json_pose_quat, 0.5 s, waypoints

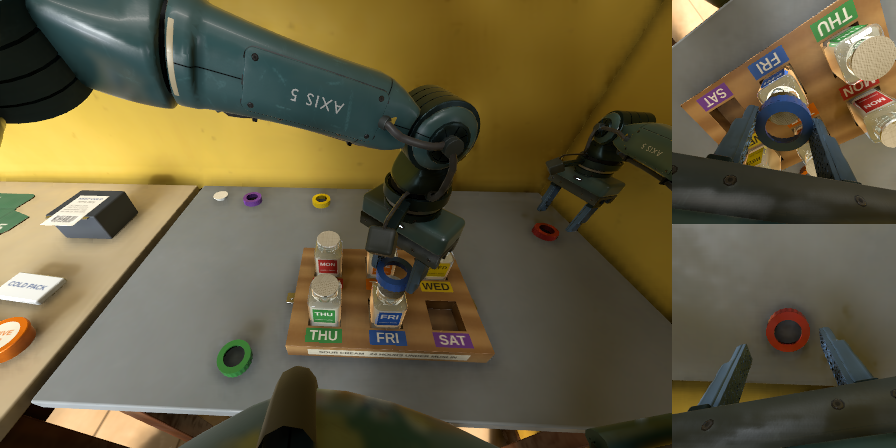R 504 -603 64, -1 1 -100, 100 10 -1, 70. L 329 -128 153, 1 0 -100, 81 59 1, 52. Base. Head -8 41. Camera 113 -11 445, 75 -10 -66, -13 -99 0
{"right": {"position": [0.504, -0.603, 0.064], "rotation": [0.005, -0.672, -0.741, 0.000], "gripper": 0.070}, "left": {"position": [0.329, -0.128, 0.153], "rotation": [0.004, 0.453, 0.891, 0.003], "gripper": 0.052}, "base": [0.000, 0.000, 0.000], "head": [-0.134, 0.717]}

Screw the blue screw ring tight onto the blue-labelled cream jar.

{"right": {"position": [0.508, -0.607, 0.015], "rotation": [0.005, -0.672, -0.740, 0.000]}, "left": {"position": [0.329, -0.129, 0.130], "rotation": [-0.003, 0.328, 0.945, 0.001], "gripper": 0.042}}
